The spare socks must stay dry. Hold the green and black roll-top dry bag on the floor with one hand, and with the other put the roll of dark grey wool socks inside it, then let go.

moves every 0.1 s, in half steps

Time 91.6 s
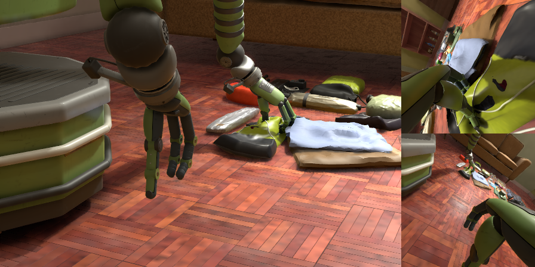C517 R490587489500600501544499590082t502474640i523572644m506572643e454444485 L558631715520590540411500546047t513497645i524434644m506437644e506494670

L521510563503496497500
L523510566505496496500
L525508568
L524508566504496499500
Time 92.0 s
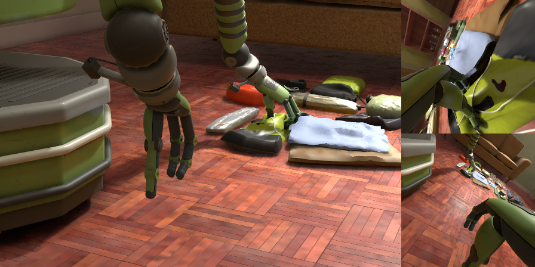C517 R490587489500600501544499590082t502474640i523572644m506572643e454444485 L563631726521588542410500544047t513497645i524434644m506437644e503498675

L522508564504496499500
L521510561504496499500
L518510559503496497500
L518508557503496497500
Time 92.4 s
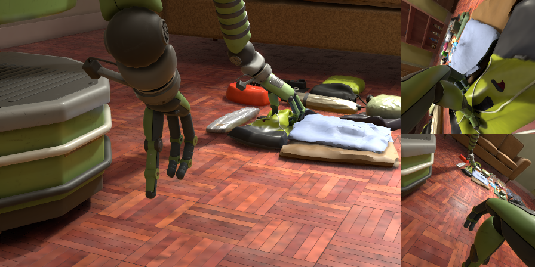C517 R490587489500600501544499590082t502474640i523572644m506572643e454444485 L567631736520588544409500542047t513497645i524434644m506437644e499504680

L517508555503496497500
L516508552504496499500
L513508546
L508510535504498499500
